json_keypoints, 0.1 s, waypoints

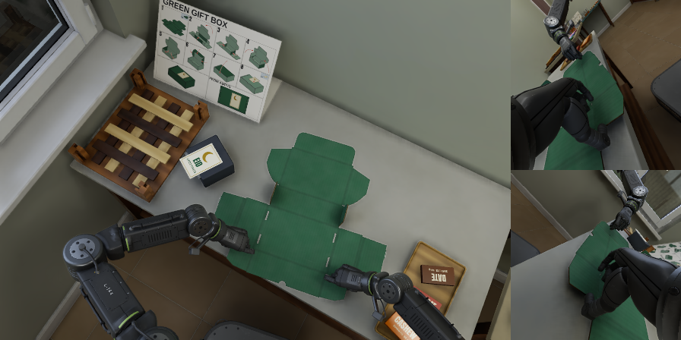R 392 -161 13, 1 13 -99, 5 99 13, 29, tips 13 10 91, 13 67 92, 5 37 63, -8 34 56, -18 33 50. L 398 148 13, 1 -13 -99, -1 99 -13, 31, tips 13 -9 91, 13 -68 91, 5 -37 62, -8 -34 56, -18 -33 50. Base. Camera 154 18 1316, 36 12 -93, 31 -95 0
{"right": {"points": [391.1, -176.6, 132.1, 390.5, -185.6, 9.9, 393.0, -136.7, 16.3], "thumb": [13.1, 9.9, 91.2], "index": [13.2, 67.2, 91.6], "middle": [5.3, 36.6, 62.8], "ring": [-8.3, 33.6, 55.8], "little": [-17.5, 32.6, 49.8]}, "left": {"points": [397.3, 163.1, 132.2, 398.0, 172.9, 9.9, 398.7, 122.8, 16.4], "thumb": [12.8, -9.0, 91.2], "index": [13.2, -67.5, 91.3], "middle": [4.9, -36.9, 62.4], "ring": [-8.5, -33.7, 55.8], "little": [-18.3, -32.8, 50.2]}, "base": [0.0, 0.0, 0.000]}

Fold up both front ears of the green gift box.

{"right": {"points": [390.9, -168.8, 159.9, 390.3, -172.6, 37.5, 392.6, -124.9, 45.7], "thumb": [12.8, 11.6, 90.5], "index": [12.8, 67.6, 91.5], "middle": [5.0, 36.5, 61.9], "ring": [-8.4, 33.0, 55.3], "little": [-18.0, 32.6, 51.0]}, "left": {"points": [396.9, 156.0, 160.7, 397.4, 159.6, 38.3, 398.2, 112.0, 46.5], "thumb": [12.8, -11.9, 90.2], "index": [13.1, -67.1, 91.4], "middle": [4.9, -36.8, 61.7], "ring": [-8.5, -33.6, 56.0], "little": [-17.7, -32.8, 49.4]}, "base": [0.0, -0.4, 0.000]}
